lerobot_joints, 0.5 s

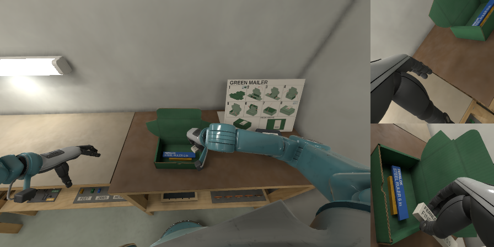R joints 44 41 -60 137 21 -96 45, 395 -151 135, 8 -20 -98, 93 36 0, 21, tips 15 28 124, 21 64 126, 4 64 125. L joints 67 80 -78 126 67 -44 17, 414 282 147, 0 0 -100, -82 57 0, 96, tips 15 13 123, 21 -106 124, 4 -106 125. Torso joints 350. Base. Head -16 47. Camera 131 -21 586, 66 -19 -73, -27 -96 0
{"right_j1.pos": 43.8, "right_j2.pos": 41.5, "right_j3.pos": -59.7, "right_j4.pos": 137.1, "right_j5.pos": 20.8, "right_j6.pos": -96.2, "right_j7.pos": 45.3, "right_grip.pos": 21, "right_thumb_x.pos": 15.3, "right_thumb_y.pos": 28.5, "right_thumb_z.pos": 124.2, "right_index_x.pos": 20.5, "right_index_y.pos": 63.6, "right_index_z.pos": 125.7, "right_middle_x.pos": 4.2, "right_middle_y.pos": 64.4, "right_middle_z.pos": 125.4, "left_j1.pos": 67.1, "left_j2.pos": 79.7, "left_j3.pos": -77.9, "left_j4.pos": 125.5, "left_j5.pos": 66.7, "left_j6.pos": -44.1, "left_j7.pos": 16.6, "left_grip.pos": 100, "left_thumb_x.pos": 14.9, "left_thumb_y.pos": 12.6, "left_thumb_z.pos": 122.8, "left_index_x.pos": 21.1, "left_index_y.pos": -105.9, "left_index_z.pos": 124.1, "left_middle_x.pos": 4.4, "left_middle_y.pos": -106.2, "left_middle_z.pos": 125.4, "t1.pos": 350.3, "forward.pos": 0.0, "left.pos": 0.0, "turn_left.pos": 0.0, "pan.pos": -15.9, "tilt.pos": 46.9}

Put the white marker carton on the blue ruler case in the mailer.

{"right_j1.pos": 47.1, "right_j2.pos": 18.0, "right_j3.pos": -65.7, "right_j4.pos": 119.0, "right_j5.pos": 7.6, "right_j6.pos": -113.6, "right_j7.pos": 60.4, "right_grip.pos": 6, "right_thumb_x.pos": 17.2, "right_thumb_y.pos": 45.3, "right_thumb_z.pos": 118.9, "right_index_x.pos": 20.1, "right_index_y.pos": 51.3, "right_index_z.pos": 122.0, "right_middle_x.pos": 4.4, "right_middle_y.pos": 58.7, "right_middle_z.pos": 123.5, "left_j1.pos": 67.1, "left_j2.pos": 79.8, "left_j3.pos": -77.9, "left_j4.pos": 125.6, "left_j5.pos": 66.8, "left_j6.pos": -44.1, "left_j7.pos": 16.6, "left_grip.pos": 100, "left_thumb_x.pos": 15.0, "left_thumb_y.pos": 12.6, "left_thumb_z.pos": 122.8, "left_index_x.pos": 21.2, "left_index_y.pos": -106.1, "left_index_z.pos": 124.3, "left_middle_x.pos": 4.5, "left_middle_y.pos": -106.7, "left_middle_z.pos": 125.0, "t1.pos": 350.1, "forward.pos": 0.0, "left.pos": 0.1, "turn_left.pos": 0.0, "pan.pos": -15.9, "tilt.pos": 46.9}
